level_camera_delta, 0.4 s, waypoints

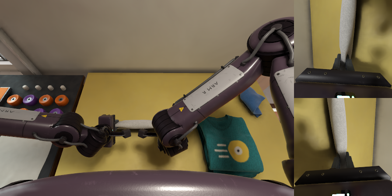R 56 575 246, -10 79 60, 0 -61 79, 15. L -136 575 246, 11 79 60, 0 60 -80, 13. Base. Head 0 56. Camera 1416, 0 83 56, 100 0 0

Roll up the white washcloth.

R500517474476500500494 L499518475476500500496 B500500500
